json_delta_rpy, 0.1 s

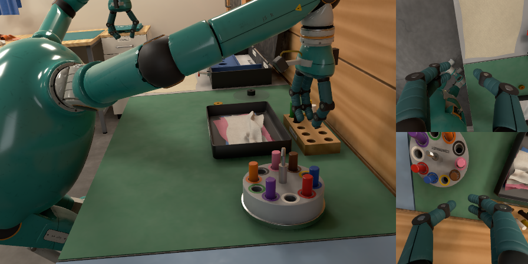R 396 -682 153, 0 2 -100, 32 95 2, 22, tips 0 -20 146, 12 19 146, -12 19 146. L 426 245 232, 1 0 -100, 71 -71 0, 42, tips 0 30 146, 12 -29 147, -12 -29 146. Base. Camera -164 -1115 433, 51 76 -40, 81 -58 -7

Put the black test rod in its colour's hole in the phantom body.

{"right": {"position": {"x": 13.6, "y": 13.5, "z": 0.0}, "rotation": {"roll": 0.0, "pitch": 0.2, "yaw": -1.5}}}
